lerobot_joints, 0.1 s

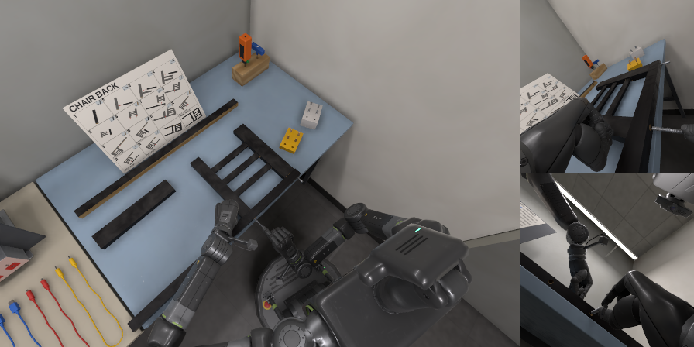R joints 36 10 -103 93 -104 -91 100, 343 98 13, 97 25 4, -6 6 100, 0, tips 15 37 125, 16 54 126, 7 45 63, -10 43 56, -22 42 51. L joints 67 70 -76 128 43 -32 42, 456 163 34, 23 -27 -93, -78 53 -35, 0, tips 21 -44 80, 17 -48 125, 6 -43 75, -10 -40 66, -23 -39 60. Torso joints 202. Base. Camera 209 270 930, 34 -27 -90, -50 -86 7
{"right_j1.pos": 36.1, "right_j2.pos": 10.2, "right_j3.pos": -103.3, "right_j4.pos": 92.6, "right_j5.pos": -104.2, "right_j6.pos": -91.0, "right_j7.pos": 100.4, "right_grip.pos": 0, "right_thumb_x.pos": 15.3, "right_thumb_y.pos": 37.0, "right_thumb_z.pos": 124.6, "right_index_x.pos": 16.3, "right_index_y.pos": 53.6, "right_index_z.pos": 125.6, "right_middle_x.pos": 6.7, "right_middle_y.pos": 45.2, "right_middle_z.pos": 62.7, "right_ring_x.pos": -9.8, "right_ring_y.pos": 43.2, "right_ring_z.pos": 55.9, "right_little_x.pos": -22.0, "right_little_y.pos": 41.6, "right_little_z.pos": 50.7, "left_j1.pos": 67.2, "left_j2.pos": 70.2, "left_j3.pos": -76.1, "left_j4.pos": 128.3, "left_j5.pos": 42.7, "left_j6.pos": -32.1, "left_j7.pos": 42.3, "left_grip.pos": 0, "left_thumb_x.pos": 21.3, "left_thumb_y.pos": -43.7, "left_thumb_z.pos": 80.3, "left_index_x.pos": 17.1, "left_index_y.pos": -48.4, "left_index_z.pos": 124.6, "left_middle_x.pos": 6.0, "left_middle_y.pos": -43.2, "left_middle_z.pos": 74.6, "left_ring_x.pos": -10.1, "left_ring_y.pos": -39.9, "left_ring_z.pos": 66.1, "left_little_x.pos": -22.6, "left_little_y.pos": -38.8, "left_little_z.pos": 60.2, "t1.pos": 202.2, "forward.pos": 0.0, "left.pos": 0.0, "turn_left.pos": 0.0}

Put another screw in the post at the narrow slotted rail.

{"right_j1.pos": 36.3, "right_j2.pos": 10.2, "right_j3.pos": -103.2, "right_j4.pos": 92.7, "right_j5.pos": -104.0, "right_j6.pos": -90.8, "right_j7.pos": 100.4, "right_grip.pos": 0, "right_thumb_x.pos": 17.0, "right_thumb_y.pos": 46.0, "right_thumb_z.pos": 122.1, "right_index_x.pos": 17.3, "right_index_y.pos": 44.7, "right_index_z.pos": 122.4, "right_middle_x.pos": 6.7, "right_middle_y.pos": 44.3, "right_middle_z.pos": 63.1, "right_ring_x.pos": -10.0, "right_ring_y.pos": 42.6, "right_ring_z.pos": 55.7, "right_little_x.pos": -21.4, "right_little_y.pos": 41.8, "right_little_z.pos": 51.4, "left_j1.pos": 66.7, "left_j2.pos": 69.8, "left_j3.pos": -76.5, "left_j4.pos": 127.8, "left_j5.pos": 42.3, "left_j6.pos": -32.3, "left_j7.pos": 42.3, "left_grip.pos": 0, "left_thumb_x.pos": 21.7, "left_thumb_y.pos": -44.5, "left_thumb_z.pos": 80.7, "left_index_x.pos": 15.1, "left_index_y.pos": -55.7, "left_index_z.pos": 126.5, "left_middle_x.pos": 6.0, "left_middle_y.pos": -43.2, "left_middle_z.pos": 74.5, "left_ring_x.pos": -10.3, "left_ring_y.pos": -40.0, "left_ring_z.pos": 66.2, "left_little_x.pos": -22.6, "left_little_y.pos": -38.8, "left_little_z.pos": 60.1, "t1.pos": 201.8, "forward.pos": 0.0, "left.pos": 0.0, "turn_left.pos": 0.0}
